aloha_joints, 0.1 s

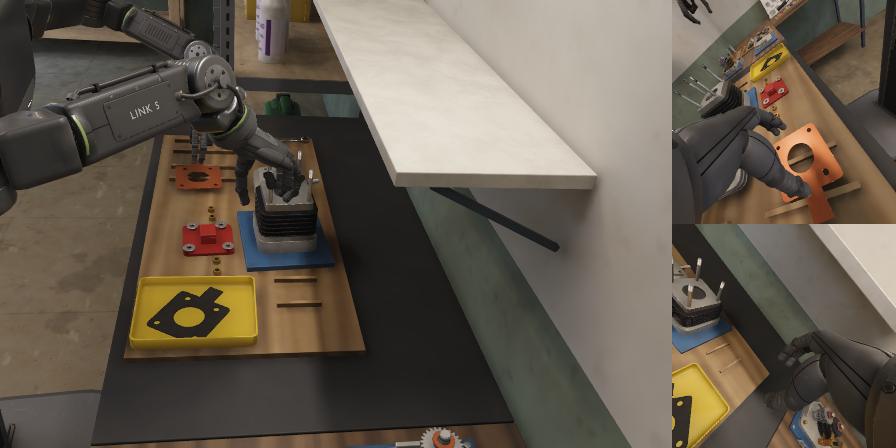R joints 130 73 -121 120 81 -61 38, 490 -281 284, 0 0 -100, 98 20 0, 47, tips 13 10 104, 20 68 106, 6 69 105, -8 34 55, -18 33 50. L joints 68 72 -86 106 114 -60 -60, 409 259 87, -12 2 -99, -10 99 3, 76, tips 12 5 104, 20 -84 105, 6 -84 105, -8 -34 56, -18 -33 49. Torso joints 778. Base. Camera 370 -1063 751, 24 81 -54, 97 -22 10
[1.182, 1.250, -1.498, 1.846, 1.981, -1.048, -1.055, 0.94, 0.012, 0.005, 0.104, 0.020, -0.084, 0.105, 0.006, -0.084, 0.105, -0.008, -0.034, 0.056, -0.018, -0.033, 0.049, 2.262, 1.274, -2.106, 2.098, 1.417, -1.058, 0.668, 0.58, 0.013, 0.010, 0.104, 0.020, 0.068, 0.106, 0.006, 0.069, 0.105, -0.008, 0.034, 0.055, -0.018, 0.033, 0.050, 0.778, 0.000, 0.000, 0.000]

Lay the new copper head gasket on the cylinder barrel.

[1.116, 1.283, -1.477, 1.762, 2.043, -1.077, -1.400, 0.94, 0.012, 0.005, 0.104, 0.020, -0.083, 0.105, 0.005, -0.083, 0.105, -0.009, -0.034, 0.055, -0.018, -0.032, 0.049, 2.262, 1.274, -2.106, 2.097, 1.416, -1.058, 0.667, 0.58, 0.013, 0.009, 0.104, 0.020, 0.069, 0.106, 0.006, 0.069, 0.105, -0.008, 0.034, 0.056, -0.018, 0.033, 0.049, 0.778, 0.000, 0.000, 0.000]
